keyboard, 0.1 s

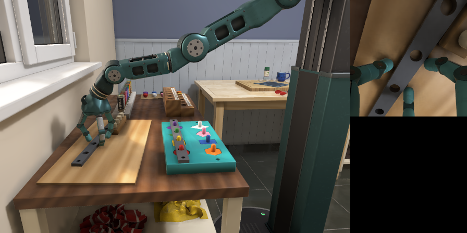R -264 331 776, 0 100 0, 100 0 -5, 55, tips 0 -36 152, 31 18 152, -31 18 152. Base. Camera 1154, 0 31 95, 100 -1 0

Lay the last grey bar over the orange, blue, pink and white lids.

> x5 thumb 0 4 0 index -2 -1 0 middle 2 -1 0
